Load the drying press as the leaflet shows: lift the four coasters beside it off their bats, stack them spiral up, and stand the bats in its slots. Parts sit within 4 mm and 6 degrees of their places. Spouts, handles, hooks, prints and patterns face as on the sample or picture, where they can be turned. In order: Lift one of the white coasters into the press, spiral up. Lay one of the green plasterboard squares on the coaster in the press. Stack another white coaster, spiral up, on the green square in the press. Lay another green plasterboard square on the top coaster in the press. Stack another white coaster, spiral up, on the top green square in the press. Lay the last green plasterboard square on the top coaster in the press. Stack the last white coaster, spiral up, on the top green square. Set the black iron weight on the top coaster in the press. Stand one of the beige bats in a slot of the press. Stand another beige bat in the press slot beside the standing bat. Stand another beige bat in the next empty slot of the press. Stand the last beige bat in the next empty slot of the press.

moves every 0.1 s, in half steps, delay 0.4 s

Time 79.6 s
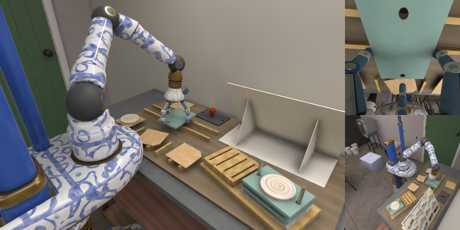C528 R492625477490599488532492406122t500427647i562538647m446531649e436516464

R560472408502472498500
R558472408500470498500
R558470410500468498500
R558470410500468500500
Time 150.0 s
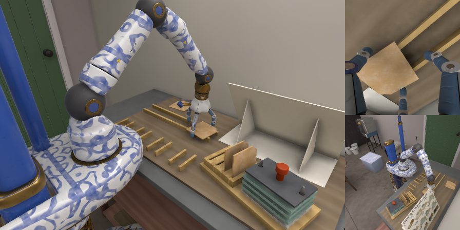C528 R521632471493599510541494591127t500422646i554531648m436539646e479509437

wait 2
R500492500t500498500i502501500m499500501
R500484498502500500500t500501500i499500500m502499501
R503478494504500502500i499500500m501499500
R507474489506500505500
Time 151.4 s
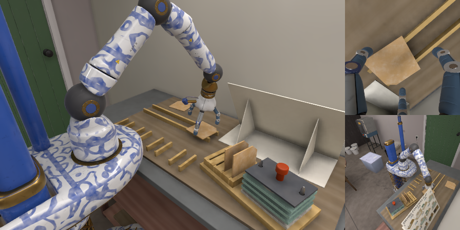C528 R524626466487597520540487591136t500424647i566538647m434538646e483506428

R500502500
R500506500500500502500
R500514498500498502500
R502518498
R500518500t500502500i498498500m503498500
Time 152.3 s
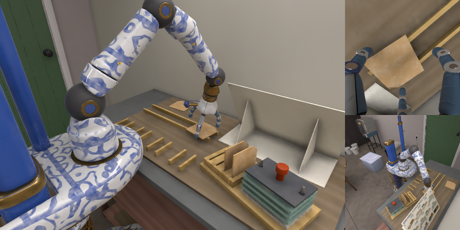C528 R525629465485597520539487591136t500424647i566538647m434538646e486509427

hold
R502500498m501497501
R502500496t500502500i499499500m504497500
hold
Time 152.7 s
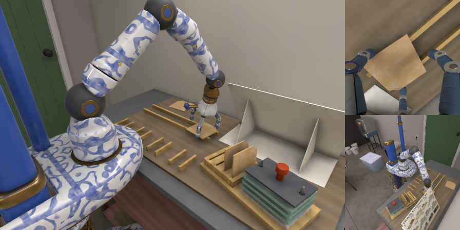C528 R525631465485597520539487591121t500430647i558533647m440536646e487510428

R500502498
hold
hold
Rm501497501
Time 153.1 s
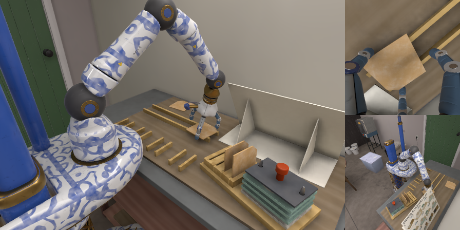C528 R525631465485597520539487591125t500427647i560535647m440535647e487510427

R500498500
R500490500
R500480500
R498468502
R495456506
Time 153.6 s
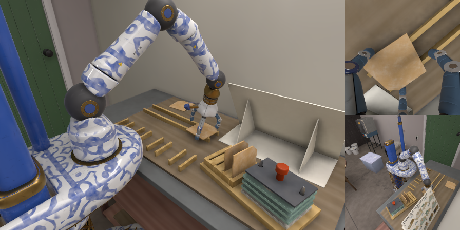C528 R525632465485597520539487591123t500428646i559534647m440535646e487510427

R493444509
R491438511
R493450509
R495468506
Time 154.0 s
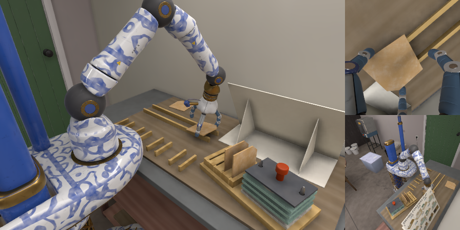C528 R525627465485597520539487591123t500428646i559534647m440535646e485508427

R500484502
hold
hold
hold
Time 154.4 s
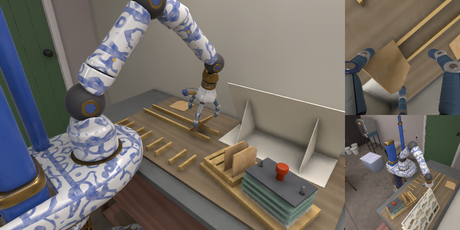C528 R523616467485597520540487591123t500428646i559534647m440535646e479502425

R495500506492500495500t500505501i495498501m507495501
R491498511485500488500t500508501i492495501m511493501
R482500522472500479500i492496501
R475500527463500472500t500510501i493496500m510491501e427498577
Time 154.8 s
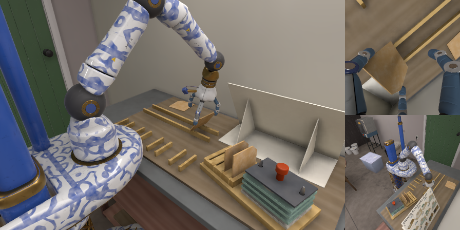C528 R523614467485597520539487591123t500428646i559534647m440535646e478501425

R477500530463500470500i496498500e425506578
R481496524469500475500m508489501
R491486513480500484500
R495474508491500491500
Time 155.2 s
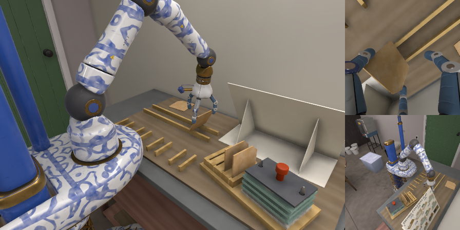C528 R521615470495600507539496592115t500429647i551530648m443536646e473500431

R498474496
R504480482498502498500
R510480463496502498500m507488501
R516476443496502498500
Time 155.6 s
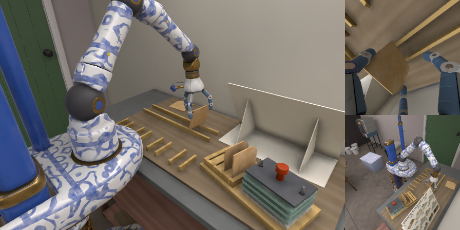C528 R519612474510599488539507592113t500430646i548528648m443536646e461501443

R523474420494504495500
R528472404493506491500
R531474399493506489500
R529476397491506489500
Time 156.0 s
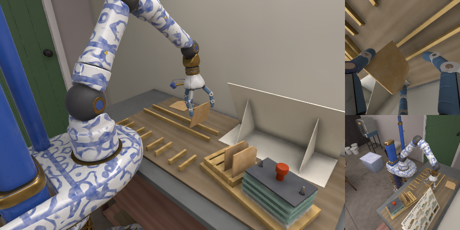C528 R520608468512598487540507591113t500430646i548528648m443536646e459498441

R529478395491506489500
R529482395491508489500
R531488395491508489500
R531496397491506491500m507487501
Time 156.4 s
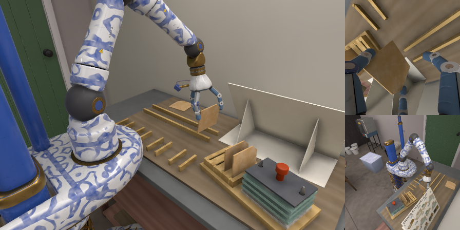C528 R526602448518597482544508589113t500430646i548528648m443536646e457493432

R526504410493504493500
R520512426495504493500
R513516451
R509514475
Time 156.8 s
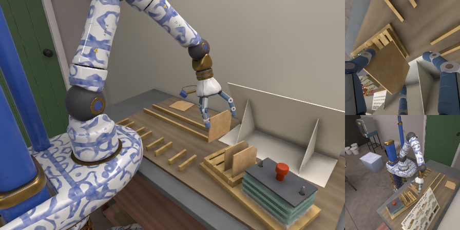C528 R532599426524594476549510587113t500430646i548528648m443536646e456489425

R503514488498500498500
R500516496
R500518500
R500516500
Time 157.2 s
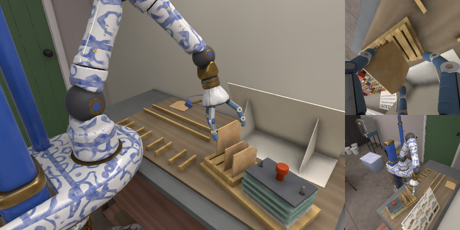C528 R536602412526593473551510585114t500429646i548528648m441535646e459489423

R500516500
R500514500
hold
hold
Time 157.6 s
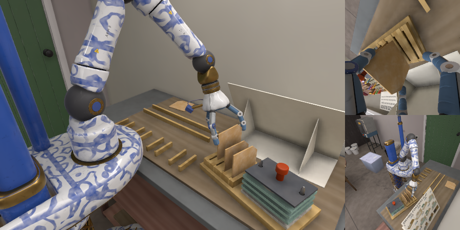C528 R536605411527592472551511585114t500429646i548528648m441535646e461491424

hold
R500506500
R500512500500502500500
R500516500
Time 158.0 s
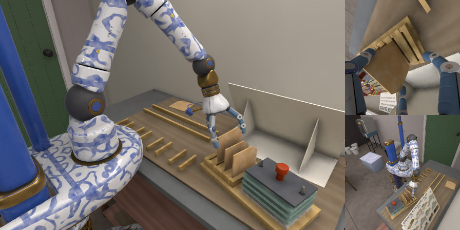C528 R536607411527592472551511585114t500429646i548528648m441535646e463492426

R498518500
R496512498500500502500
R494506497498500504500
R500504500495500508500
R506508505495500510500
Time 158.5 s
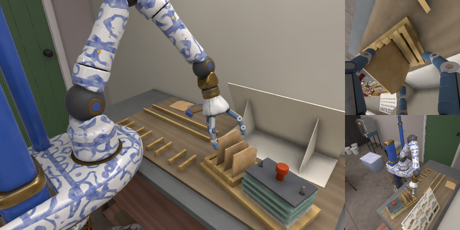C528 R536610411527592472552511585114t500429646i548528648m441535646e464493427

R506514505495500508500
R502518502498500504500
R502520504
R502520504t500506501m507492501
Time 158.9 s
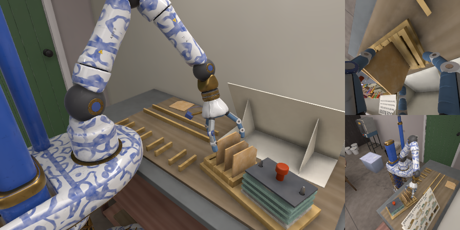C528 R536612411524592471552513585114t500430646i548528648m441535646e466494428

R502512504t500502501m502497501
R498504504t500499500i501500500m499500500
Rt500499500i501501500m499501500
R498502504t500499500i502501500m498501500
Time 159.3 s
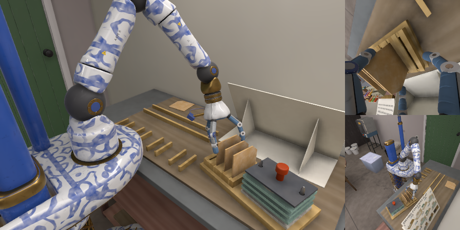C528 R537615412521593469551517584114t500430646i548528648m441535646e469497430

Rt500498500i503502500m498501500
Rt500496500i507504500m496502500
Rt500495500i514508499m494503500
Rt500498500i513507499m496501500
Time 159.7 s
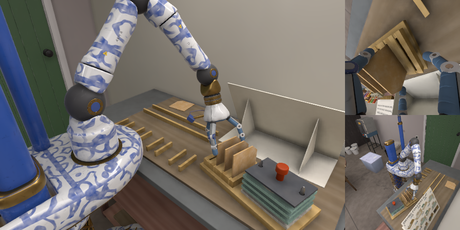C528 R536617413521593469551517584116t500428646i549528648m440536646e470498431

Ri509505499m499500501
Rt500502500
hold
R500498500
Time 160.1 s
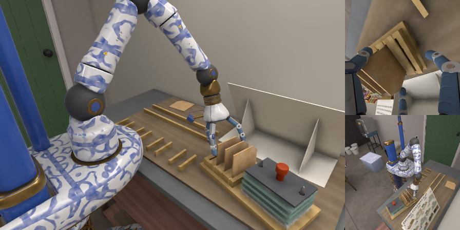C528 R536617413521593469551517584129t500423646i556533648m435538646e470498431

R500490500500498502500t500498501i502501500m499501500
R500478498
R500462498500496502500t500499500
R500446500500496502500
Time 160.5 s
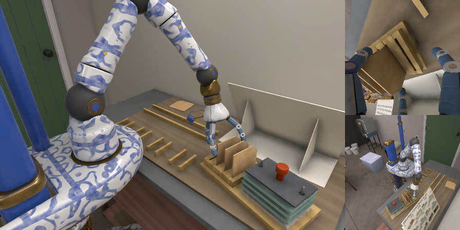C528 R536617413521593469551517584135t500424646i565537647m434538647e470498431

R497450506498496502500
R497466512498496502500t500502500m501499500
R493484525500496502500t500506500i497498499m504497500e485496506
R488492539500494504500m504497500
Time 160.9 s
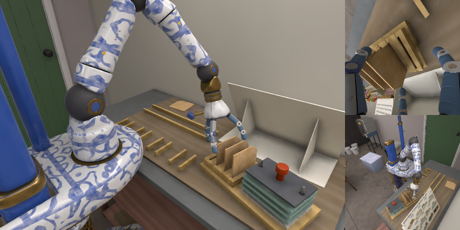C528 R536613413521593469549518585139t500422647i567538647m433539647e468496429

R484498555499488506500i497498500m504498500
R481504566499482508500t500501501i497499501m503498501
R478508574499476512500t500497500i499500500m501500500
R476512578499472514500t500499500i498499500m502499500
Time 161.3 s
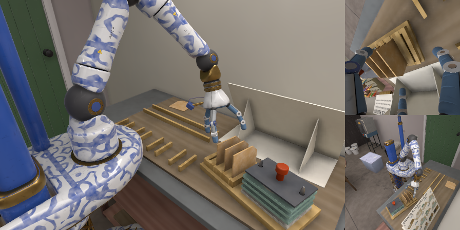C528 R535605415520593469547519587135t500425647i566538647m434538647e463493427

R477514580500468514500t500504501i494496501m506496501
R475514580500466514500t500501500i501500500m499501500
R475514584500462516500i502501500
R472518590500456518500t500499499i503502499m497502499
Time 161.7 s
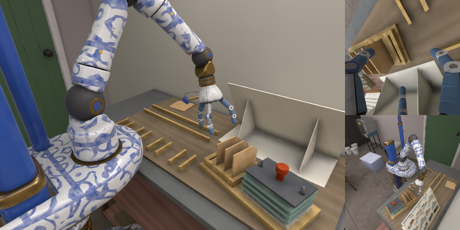C528 R531606429519594470534522591127t500428647i562536647m438536647e461494430

R472520596502452520500
R469522599504448521500
R471522600504446519500
R471522601504444519500
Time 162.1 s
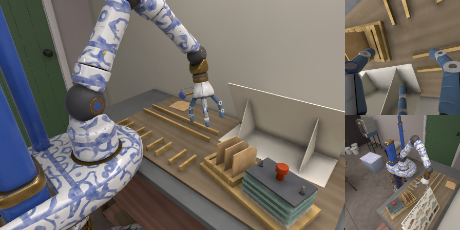C528 R526609446515595474508525596125t500428647i561535647m439535647e462496434

R469524601504444519500
R469524601506444519500
R469524599506446517500
R471524598506448515500
